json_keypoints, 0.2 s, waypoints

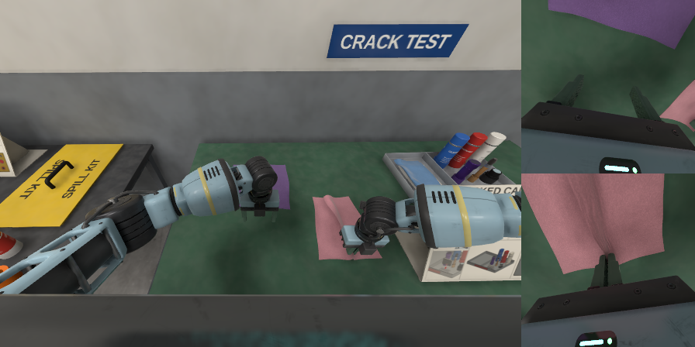R 354 -288 25, 1 0 -100, -1 -100 0, 3. L 443 5 74, 0 2 -100, 1 -100 -2, 84. Base. Head 0 46. Camera 95 0 642, 70 0 -72, 0 -100 0
{"right": {"points": [352.7, -288.3, 145.4, 354.4, -276.8, 25.4, 354.2, -300.0, 25.4]}, "left": {"points": [443.3, 3.0, 194.1, 443.1, -46.9, 73.3, 442.5, 56.7, 74.9]}, "base": [0.0, 0.0, 0.000], "head": [0.002, 0.799]}

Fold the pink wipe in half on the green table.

{"right": {"points": [335.8, -288.0, 146.3, 337.2, -274.6, 26.4, 337.1, -300.6, 26.3]}, "left": {"points": [448.3, -12.9, 188.6, 448.4, -63.3, 68.0, 448.3, 40.4, 69.3]}, "base": [-0.3, 0.1, 0.000], "head": [0.000, 0.799]}
